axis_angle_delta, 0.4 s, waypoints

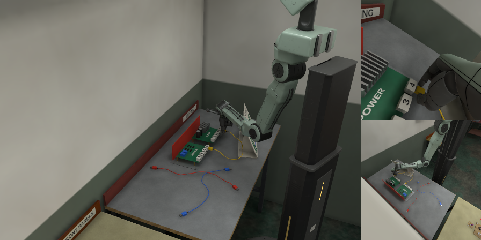R 617 -209 57, 7 3 -100, 34 -94 0, 6, tips 12 43 147, 20 82 151, 8 54 77, -13 51 68. Base. Camera -715 1316 1221, 66 -57 -48, -66 -75 -1

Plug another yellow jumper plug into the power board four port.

position: 0.1 0.1 0.0; gripper: 1.2; thumb: 0.7 -0.9 0.2; index: 0.0 -0.3 -0.1; middle: 0.0 0.0 0.9; ring: 0.0 -0.3 1.1
